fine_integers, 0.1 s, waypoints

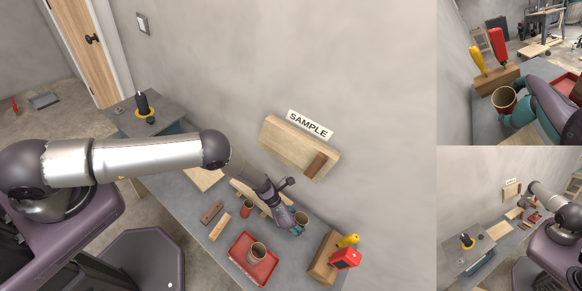R 546 -518 90, 50 -53 -68, -73 -69 0, 48, tips 16 14 124, 23 77 125, 6 77 126, -10 41 57, -21 41 53. Base. Camera 96 -393 876, 54 35 -76, 61 -79 7
54632,-51841,8988,24067,-10363,10467,4807,1562,1395,12447,2336,7741,12535,589,7663,12579,-970,4109,5742,-2140,4064,5251,0,0,0

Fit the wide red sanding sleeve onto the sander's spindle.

54672,-51839,13273,24054,-10362,10481,3334,1582,3157,12189,2346,7164,12501,599,6393,12248,-977,4126,5701,-2140,4150,5064,3,-35,-1
